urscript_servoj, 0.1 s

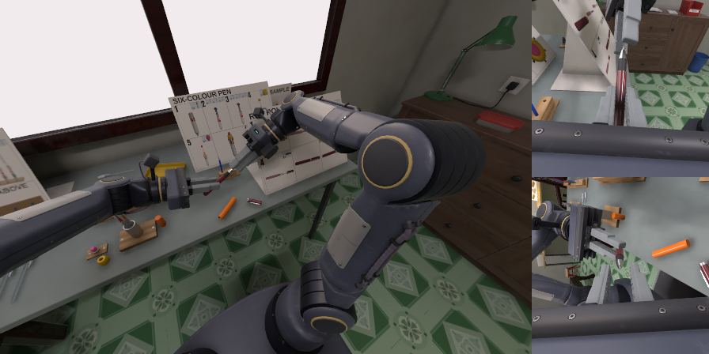R joints -49 11 -63 93 44 89 148, 413 -150 192, 5 81 -58, 27 -57 -78, 24. L joints -8 25 11 103 62 58 66, 420 -76 150, -7 -96 -26, -100 7 0, 12. Torso joints 290. Base. Camera 44 -39 526, 62 -34 -71, -48 -88 0
servoj([-0.8612, 0.1841, -1.1034, 1.6246, 0.7594, 1.5516, 2.5764]) # right
rq_move(199) # right
servoj([-0.1433, 0.4361, 0.1843, 1.7925, 1.0847, 1.0094, 1.1554]) # left
rq_move(227) # left
set_torso([0.290])
set_base([0.000, 0.000, 0.0000])

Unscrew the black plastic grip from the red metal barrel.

servoj([-0.8674, 0.1864, -1.0980, 1.6433, 0.7679, 1.5291, 2.5685]) # right
rq_move(255) # left
set_base([0.000, 0.000, -0.0001])
